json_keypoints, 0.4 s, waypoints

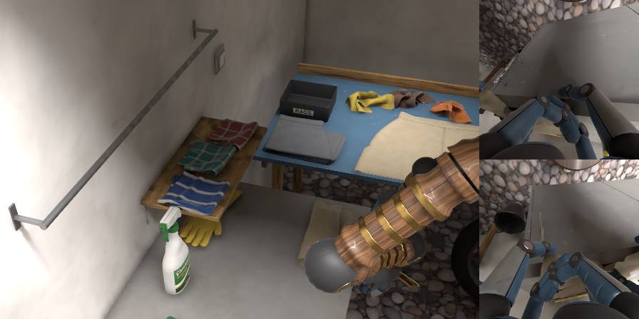R 334 -242 887, 42 15 -90, 65 64 41, 92, tips 0 -20 177, -25 0 112, 0 92 178, 17 0 145. L 348 -42 883, 42 -27 -87, -45 77 -46, 85, tips 0 12 177, -25 0 110, -1 -93 178, 17 0 142. Base. Camera 279 1205 2206, 26 -76 -59, -95 -32 -1
{"right": {"points": [283.8, -260.8, 995.0, 297.2, -277.7, 864.4, 370.3, -206.6, 910.6], "thumb": [0.0, -19.7, 177.1], "index": [-25.0, 0.0, 111.9], "middle": [-0.3, 91.8, 178.3], "ring": [17.4, 0.2, 144.7]}, "left": {"points": [297.1, -9.7, 986.7, 324.0, -1.8, 858.8, 371.2, -82.0, 906.6], "thumb": [0.0, 11.6, 176.6], "index": [-25.4, 0.1, 110.5], "middle": [-0.6, -92.6, 178.3], "ring": [17.5, 0.2, 142.0]}, "base": [0.0, 0.0, 0.000]}

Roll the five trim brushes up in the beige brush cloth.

{"right": {"points": [283.8, -260.2, 995.7, 297.5, -276.8, 865.5, 369.2, -207.1, 910.3], "thumb": [0.0, -19.6, 177.1], "index": [-25.9, 0.0, 114.0], "middle": [0.0, 89.9, 179.3], "ring": [25.4, 0.2, 134.0]}, "left": {"points": [297.8, -15.5, 984.4, 323.4, -6.5, 856.8, 373.8, -82.6, 902.4], "thumb": [0.0, 11.2, 176.7], "index": [-26.3, 0.0, 113.4], "middle": [0.3, -89.7, 179.0], "ring": [24.8, 0.1, 131.5]}}
